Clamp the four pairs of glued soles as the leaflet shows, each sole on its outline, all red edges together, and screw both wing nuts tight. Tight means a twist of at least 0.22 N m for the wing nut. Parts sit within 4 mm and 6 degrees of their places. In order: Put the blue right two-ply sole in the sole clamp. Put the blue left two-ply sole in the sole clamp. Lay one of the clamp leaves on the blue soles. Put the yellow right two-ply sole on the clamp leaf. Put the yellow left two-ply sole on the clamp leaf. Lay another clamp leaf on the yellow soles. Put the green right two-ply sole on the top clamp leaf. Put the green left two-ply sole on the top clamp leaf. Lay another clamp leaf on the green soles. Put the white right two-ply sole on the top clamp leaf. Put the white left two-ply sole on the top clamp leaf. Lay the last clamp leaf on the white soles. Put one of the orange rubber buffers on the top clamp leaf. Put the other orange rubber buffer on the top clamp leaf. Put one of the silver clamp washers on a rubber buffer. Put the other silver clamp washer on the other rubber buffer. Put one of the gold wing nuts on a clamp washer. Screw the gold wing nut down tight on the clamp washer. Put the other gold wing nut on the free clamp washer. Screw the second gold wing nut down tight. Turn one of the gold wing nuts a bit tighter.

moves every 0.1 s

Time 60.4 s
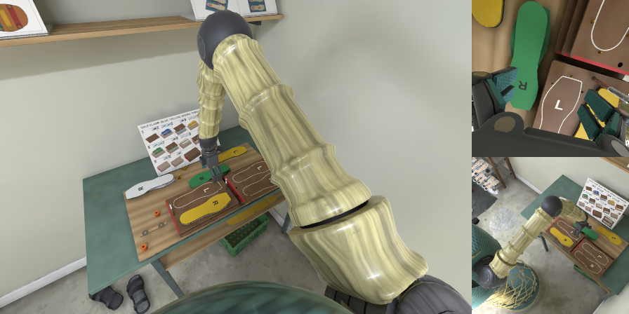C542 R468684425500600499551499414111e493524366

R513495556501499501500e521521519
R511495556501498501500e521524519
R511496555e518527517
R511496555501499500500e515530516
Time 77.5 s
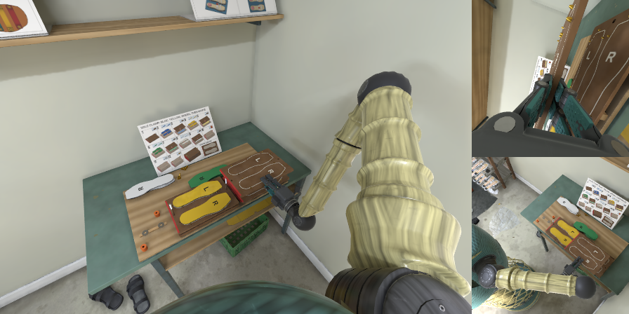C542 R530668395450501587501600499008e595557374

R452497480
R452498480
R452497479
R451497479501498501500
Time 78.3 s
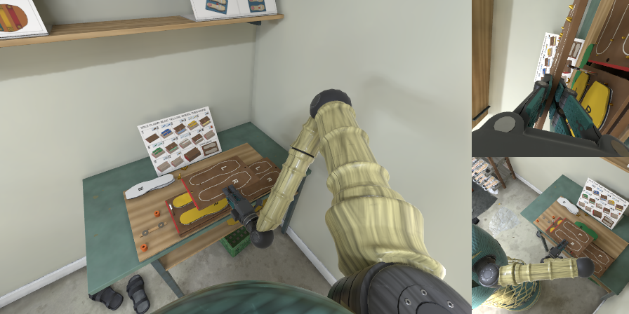C542 R487667379449500586500600500008e571574384

R456497480e485531502
R458497482e482526502
R470498487e480516502
R481498491e490513500
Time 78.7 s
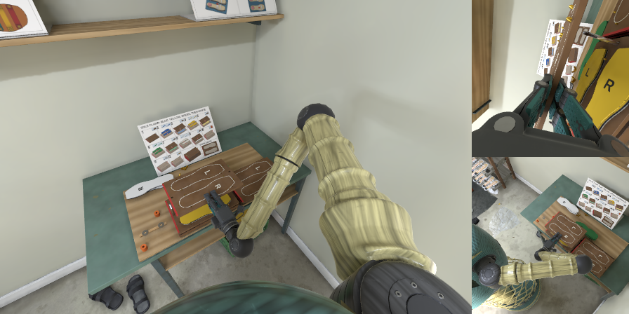C542 R470666372448499585499600501008e561584385

R491498496e501509499
hold
hold
hold
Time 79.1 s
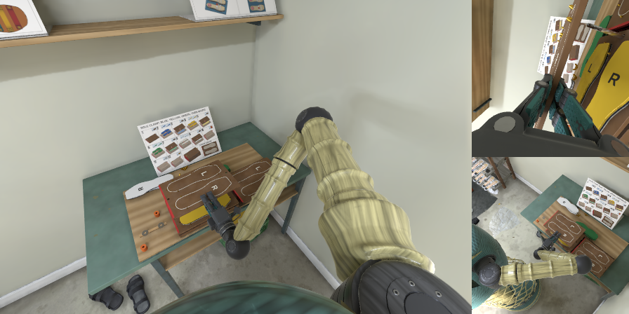C542 R467666371448499585499600501008e561587385

hold
R500499500501500501500
R501503500502500501500
R500511501
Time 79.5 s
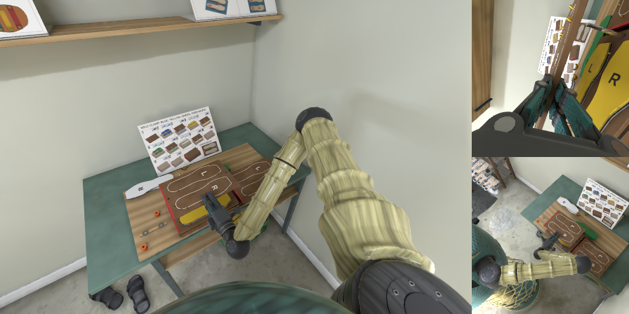C542 R468667371448498585499600502008e561588385

R499516501501501500500
R496517500501502500500e497521498
R496514500e504523496
R498510500e509518496
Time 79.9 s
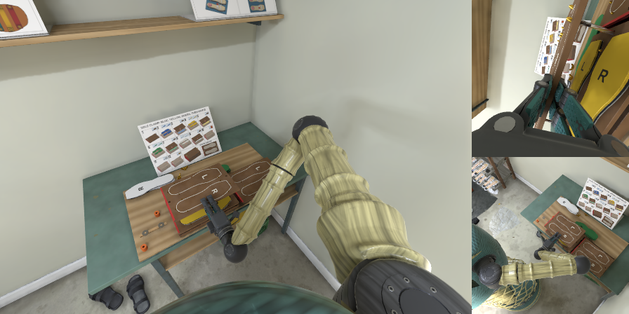C542 R467674371449497586499600503008e561595384

R499507499e507512497
R500506499
R500505499
R500503499
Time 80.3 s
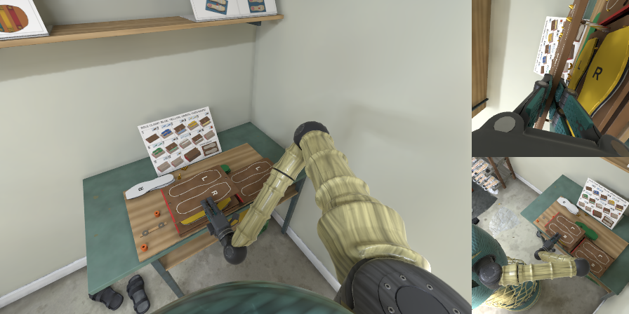C542 R466677371449497586499600503008e562600383

R500499499500500500500
hold
hold
R500503499
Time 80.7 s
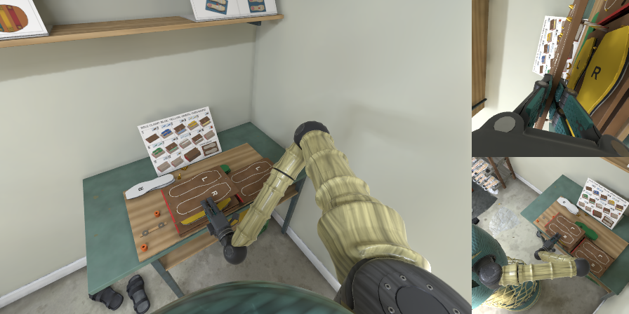C542 R466677371449498586499600502008e562599383

R500508500
R500514500
R499517500
R499515500501501500500
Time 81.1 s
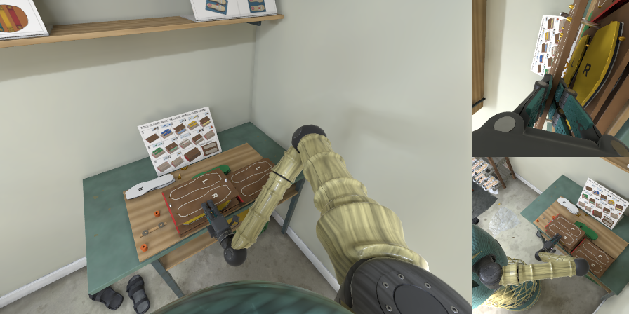C542 R466683371449498586499600502008e560603383

R500510499
R500505499
hold
hold
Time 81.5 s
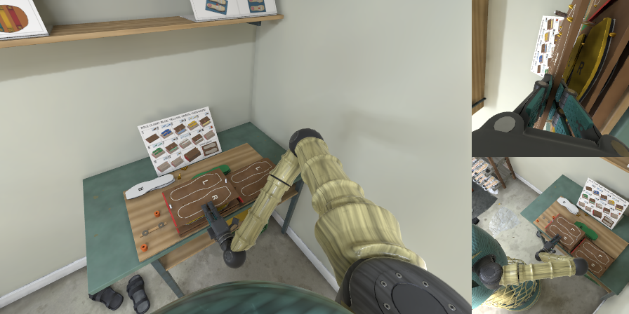C542 R466685372450495586498600504008e559606382

R500499499
R500496500
R501497500
R502498501
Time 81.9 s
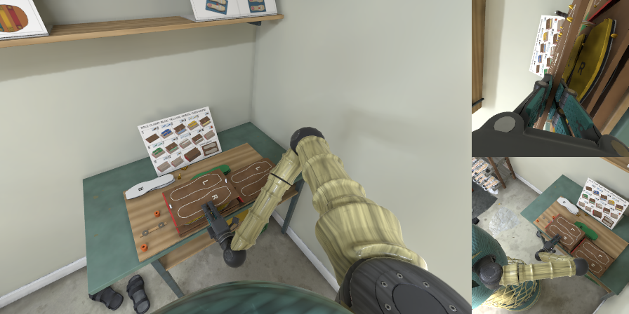C542 R466684371450497586499600502008e560605382

R501500501
hold
R500500500
R499499499500501500500
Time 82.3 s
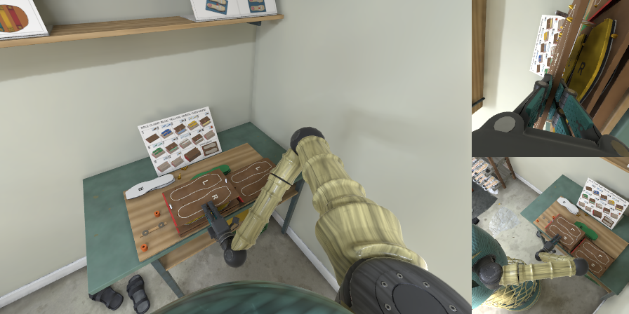C542 R466684371449497586499600503008e560605382

R498499499
R498500499
hold
R501499500
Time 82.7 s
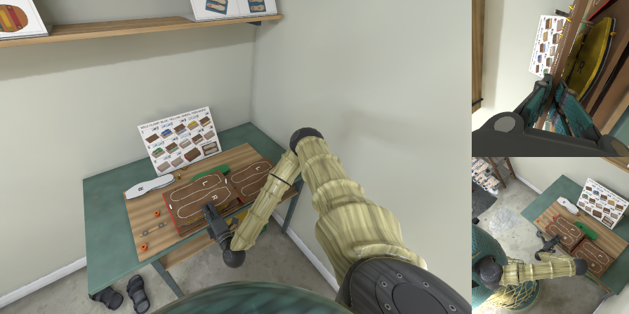C542 R466685371450498587499600502008e559605382

R501501500
R501503500
R500502500
hold
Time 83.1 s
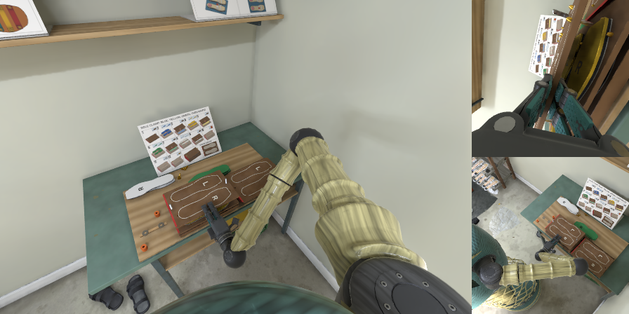C542 R466686371450498587499600502008e559606382

hold
R500502500
R500505500
R500508500499500500500
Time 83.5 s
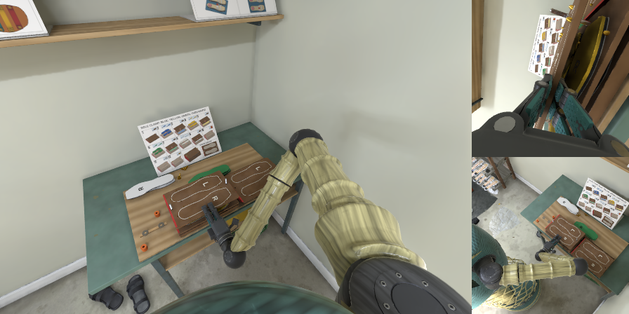C542 R466687371450498587499600502008e559606382

R500508500497500498500
R500506500496500497500
R500504500495500497510
R500500500497500499507
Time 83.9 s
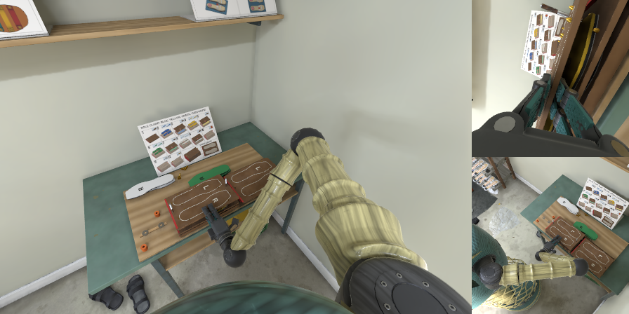C542 R466690372450506586503600495016e560605382

R500497500
R499499500
hold
hold
hold
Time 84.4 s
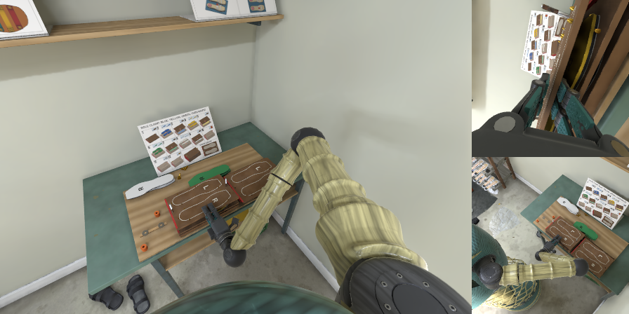C542 R466690372450506586503600495015e560605382

hold
R502499496
R504499492
R507500487
R509501485
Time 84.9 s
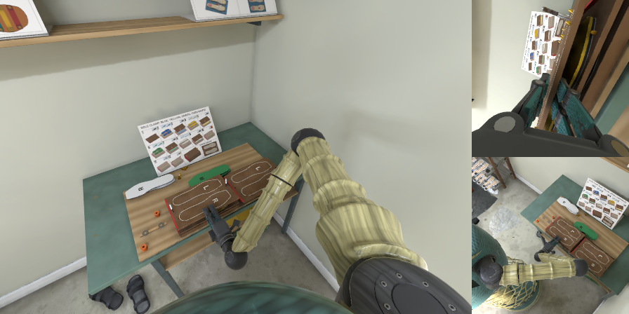C542 R468689368450506586503600495015e561606382

R508504487
R506505489
R507502487
R509495485e517510495
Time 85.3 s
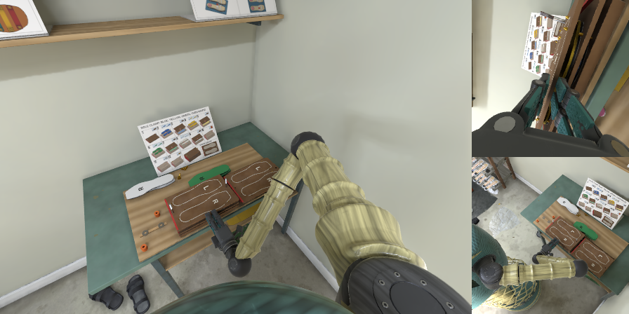C542 R471691363450506586503600495015e561609381

R507477489e529502495
R504460495500500499500e525485499
R501452501501499496500e517466505
R498453506501498493540
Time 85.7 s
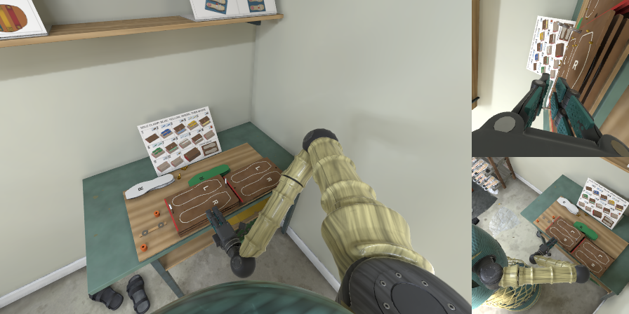C542 R473676360450507586506600495015e571603381

R497462513502496486540
R499472520503494478540e515442504
R499485525503492473540e516444500
R497494526503490470540
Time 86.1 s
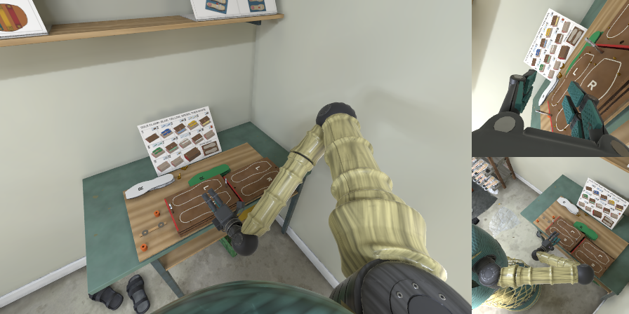C542 R472664368447521582535593500069e577579382

R496498527503487470540
R495500527503485470519
R496500527504484470500e487434494
R497500528504482470500
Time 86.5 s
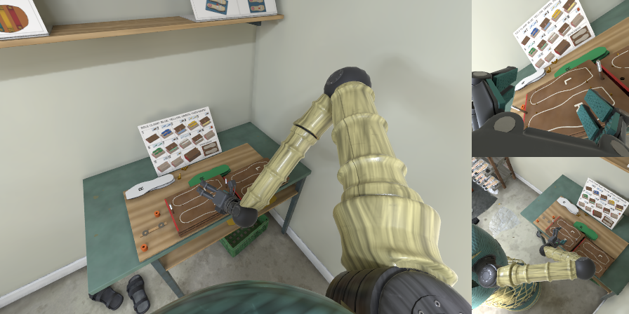C542 R471664380444541572571568517112e574552381

R497501530504480470500
R496501532504478469500
R495501535504474467500
R496500537504471466500e441435475
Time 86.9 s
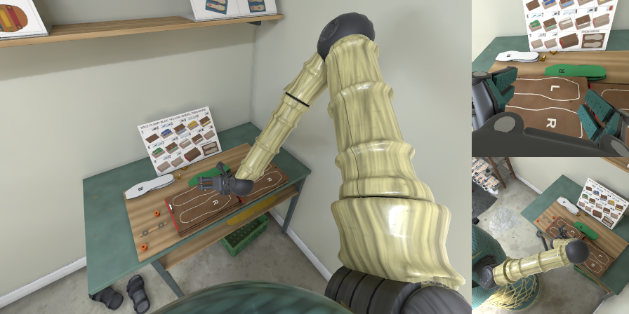C542 R470665395446563556583528548112e556522375

R497499537504469467500
R497500537503468468500
R496500537502467469500
R494501537501466470500
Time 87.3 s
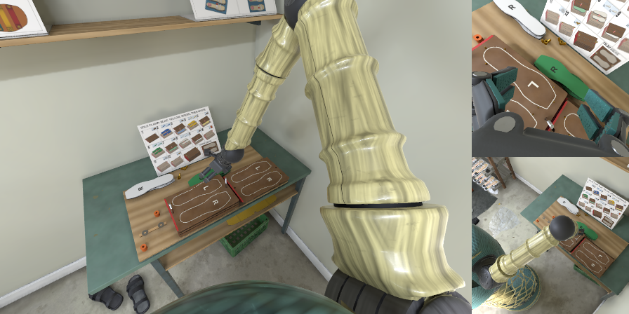C542 R469664411459584535553491584112e532505366

R496501537500464471500
R497502537498463473500
R497502538496462476500
R498503536494463479500e508534521
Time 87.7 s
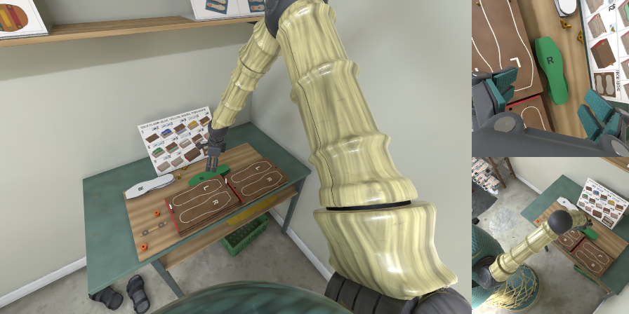C542 R468664428482597515493483598112e527511369

R499506532493467483500e503538521
R498511525493473487500
R499519517495482491500
R500525509497490495500
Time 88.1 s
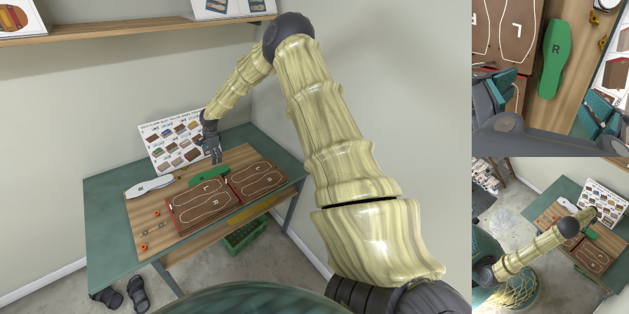C542 R468670440499600500452499588112e526527376

R500523503
R500516500
R499507499501500501500
hold
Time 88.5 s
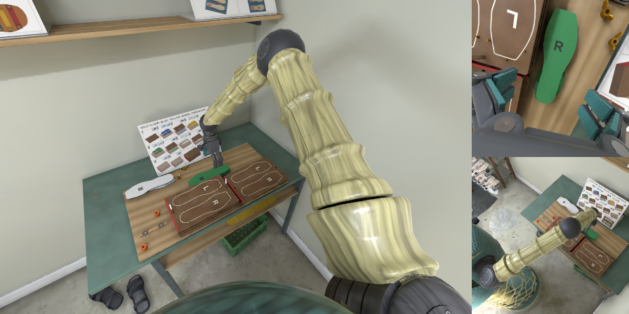C542 R468677441500600499449501586112e524534379

hold
hold
R500511500500500500461
R501523501
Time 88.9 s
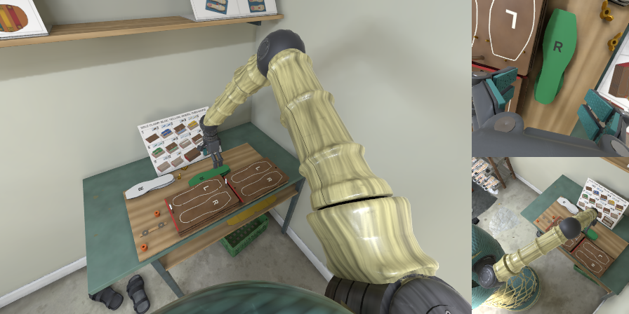C542 R468679441500600499449500586112e524535379

R501534502
R501539503
R501535501501500500500
R500527500
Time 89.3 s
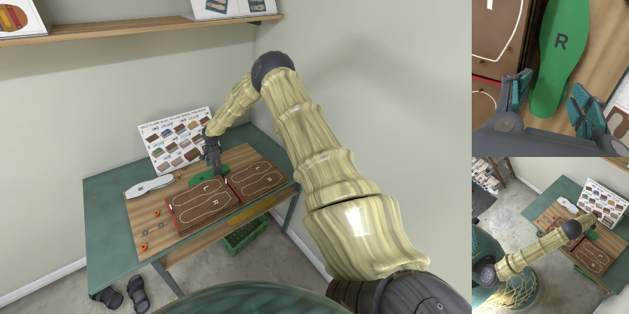C542 R468694441500600499449501586073e521547382

R500518500
R500512500
R500505500
hold
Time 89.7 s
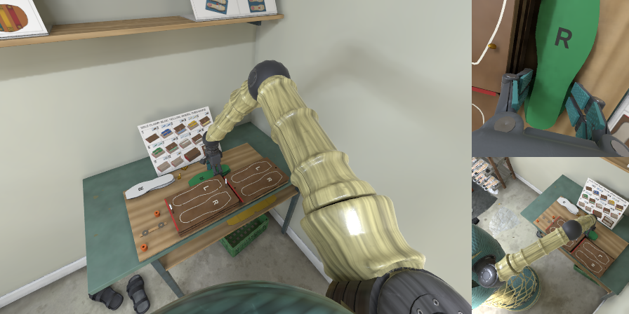C542 R468700442500600500449500586073e520551383

hold
R500499500500500500481
hold
hold
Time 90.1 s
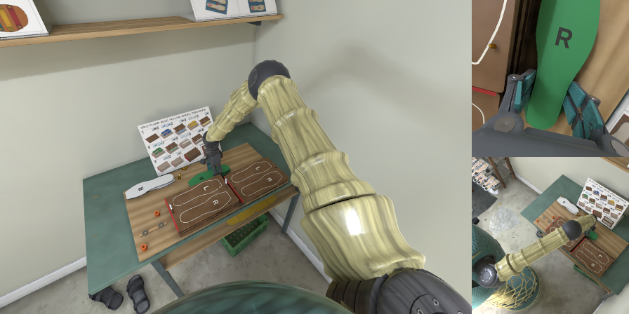C542 R468700442500600500449500586060e520551383

hold
hold
hold
R500489499500500500495
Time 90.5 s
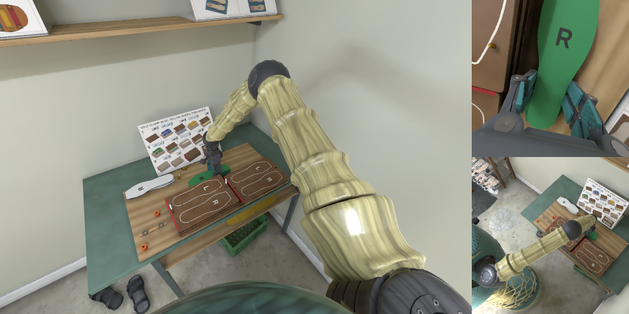C542 R468700442500600500449500586057e520551383

R500476499
R499459500
R500449499
R499444499499501499500
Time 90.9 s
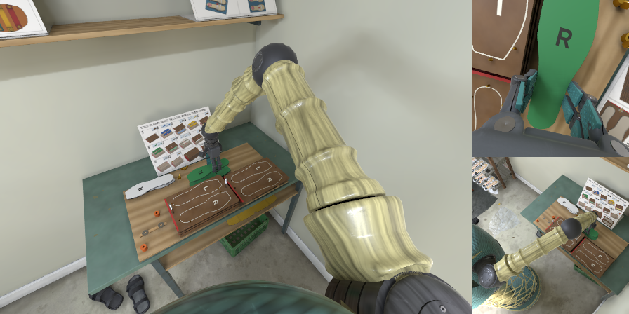C542 R468685442500600501449499586057e523539380

R499447497499503499500e512463489
R498454492499510500500
R497463486499518500500
R496473479500528500500
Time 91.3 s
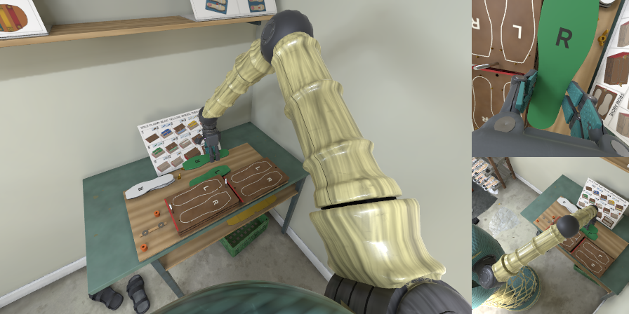C542 R468665438500600500463500593057e525523374

R495482472500537500500
R494491466499544499500
R494497462499548499500
R494500461499550499500
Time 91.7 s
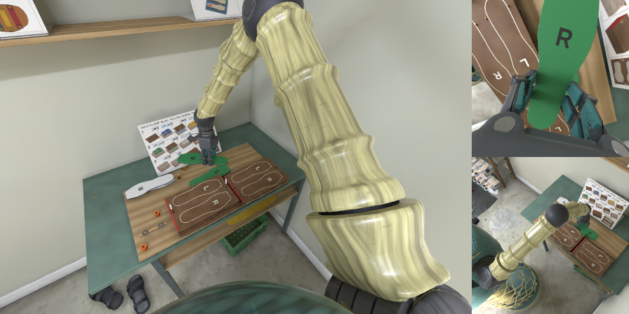C542 R465660424500600500526500597057e512509365

R494499461499552500500
R493499461499552500500
R493499461500551500500
R493500461500551499500
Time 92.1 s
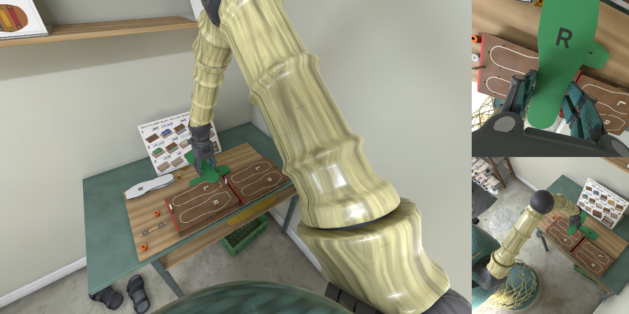C542 R462660407499600500587500549057e494501352

R493499461499551499500
R493499460499551500500
R494499461500551500500
R494500461500551500500
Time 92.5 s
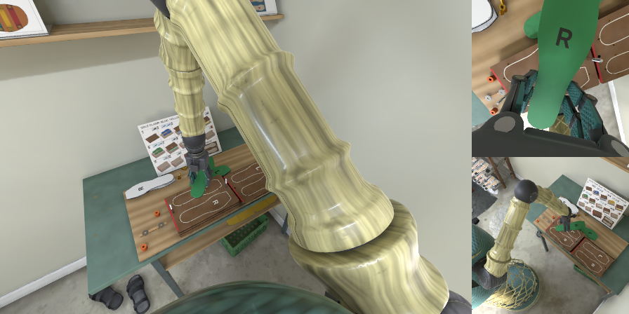C542 R459660390500600500596500473057e477496337

R494501462500549500500
R495505466499544500500e481498479
R496511473499536500500e492502494
R497520482500525500500e495510505
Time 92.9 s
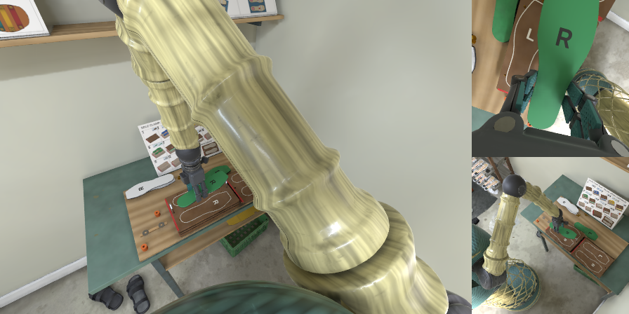C542 R456663376500600500559500419057e468495328

R499526490500514500500e493517511
R499524494500506500500
R499518498
R500510499500500500500
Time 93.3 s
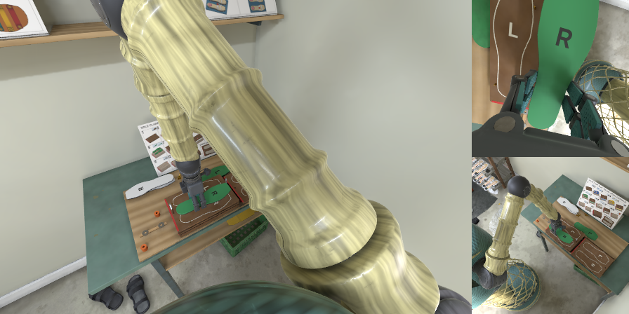C542 R456673373500600500547500412057e466502332

hold
hold
hold
R499507500
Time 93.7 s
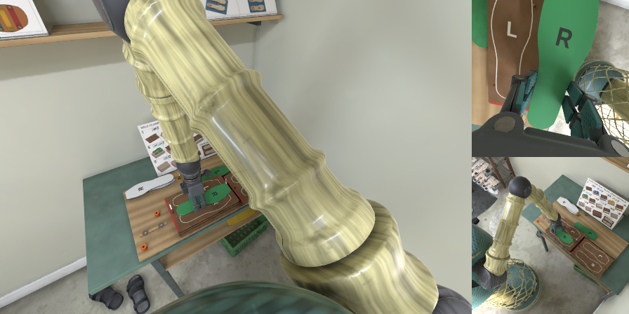C542 R456674373500600500547500412057e465503333

R500516501
R500524502
R499527503
R500523501
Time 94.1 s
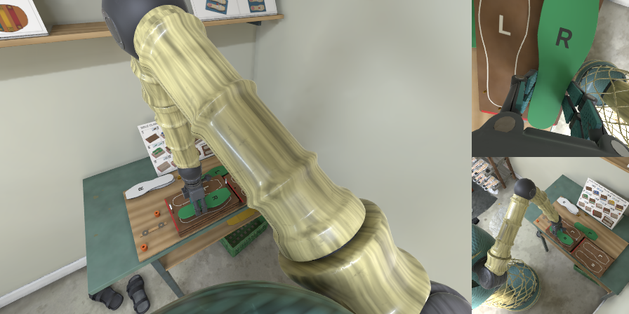C542 R456683373500600500547500412057e464511338

R500515500
R500509500
R500505500500500500517
R500502500
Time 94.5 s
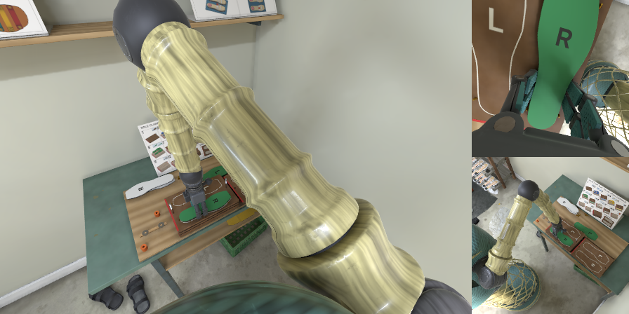C542 R456688374500600500547500412059e464515342

R500501499
R500500499
hold
hold
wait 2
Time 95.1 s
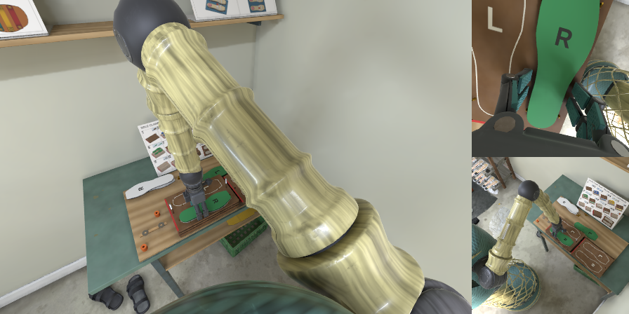C542 R456689374500600500547500412074e464515341

R500495500
R500491501
R500488509500499500500
R499487521500498500538
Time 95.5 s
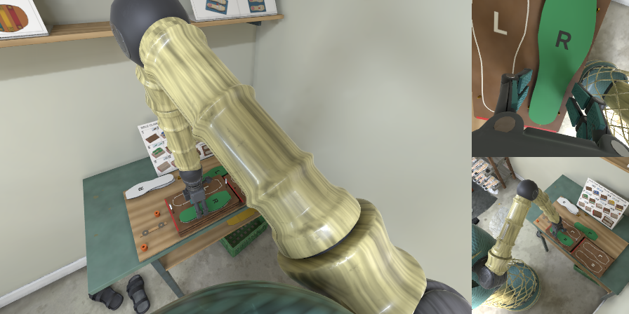C542 R456685375500600500548500412074e464513340

R498491538500498500500
R498495552500497500500
R498497558500496500500
R497496559501496500500
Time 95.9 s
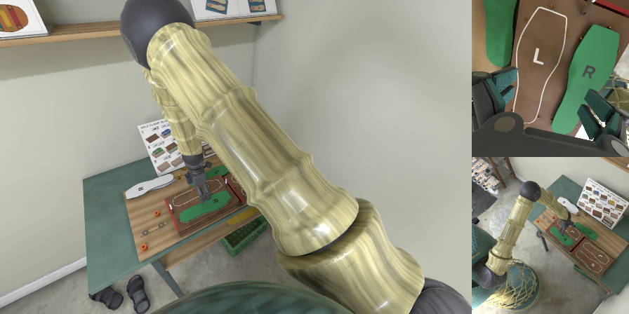C542 R455682396500600499552500414112e466516344

R497496558501497500500
R497496558501497500500
R498497557501496500500
R499497553501497500500
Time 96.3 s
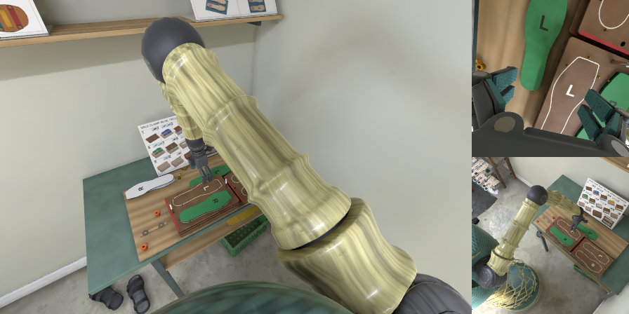C542 R455681421500600500557499418112e469526352

R499497540501498500500
R498498524
R499499510501499501500
R500499503
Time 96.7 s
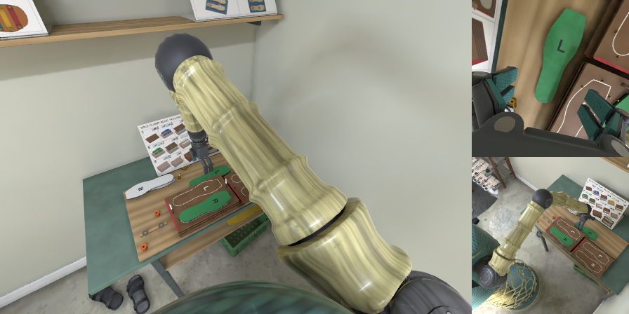C542 R455680433500600500558500419112e471531356

hold
hold
R499510499500500500461
R499522498500500499500
